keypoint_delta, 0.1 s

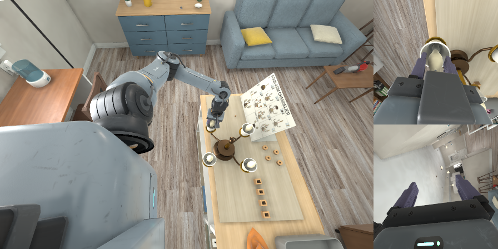R 452 242 -420, 98 -18 3, 16 95 26, 94. L 170 813 418, 0 100 0, 97 0 -24, 46. Base. Head 85 63. Camera 1802, 0 89 45, 100 0 0

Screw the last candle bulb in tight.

R500500500 L500500500500500502499500497 B500500500 E500500
